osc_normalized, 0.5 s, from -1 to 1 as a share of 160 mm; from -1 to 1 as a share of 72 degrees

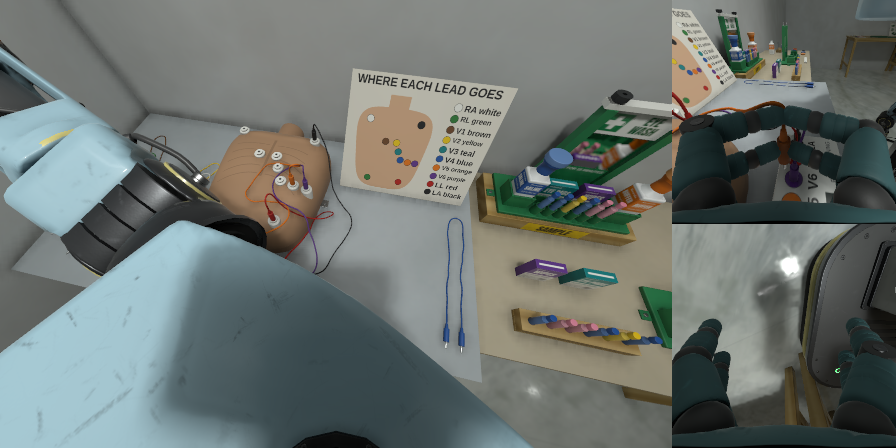R -52 -291 429, -5 0 -100, -5 100 0, 112, tips 19 -66 131, 19 66 131, -19 66 131, -19 -66 131. L 115 270 931, 60 -80 -9, -80 -60 -2, 0, tips 19 5 107, 19 -5 107, -19 -10 107, -19 11 107. Base. Head 40 62. Camera 98 42 1359, 36 30 -88, 64 -77 0

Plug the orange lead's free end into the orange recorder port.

[0.000, 0.000, 0.000, 0.000, 0.000, 0.000, -1.00, 0.000, 0.000, 0.000, 0.000, 0.000, 0.000, 0.000, 0.000, 0.000, 0.000, 0.000, 0.000, -0.019, 0.012, -0.150, -0.001, 0.000, 0.002, 1.00, 0.000, 0.000, 0.000, 0.000, 0.000, 0.000, 0.000, 0.000, 0.000, 0.000, 0.000, 0.000, 0.000, 0.000, 0.000, 0.000, 0.000]
